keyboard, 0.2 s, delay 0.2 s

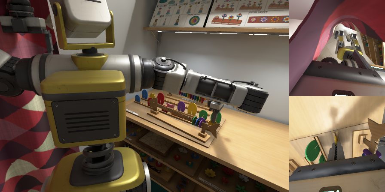R 401 439 738, 0 100 0, -63 0 -78, 3. L -394 87 555, 0 100 0, 98 0 22, 110. Base. Camera 520, 1 38 92, 100 -3 0

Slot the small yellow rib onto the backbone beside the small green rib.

R> a27 r29 s2 q17 x3
